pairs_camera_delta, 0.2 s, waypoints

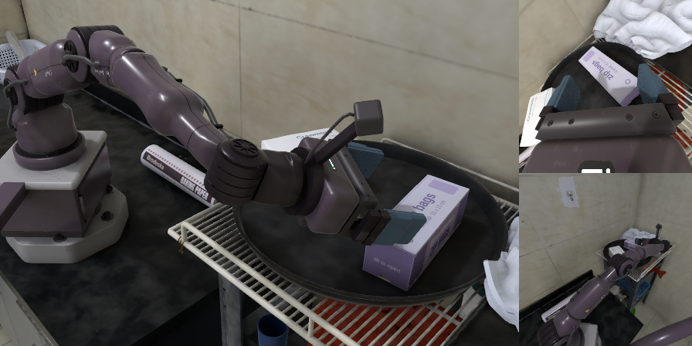R 139 23 553, 89 13 43, 25 66 -71, 93. Camera 1447, 0 -85 -52

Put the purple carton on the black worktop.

position x=+9 y=+10 z=-9 rotation rx=+0.0 ry=+0.3 rz=+0.0
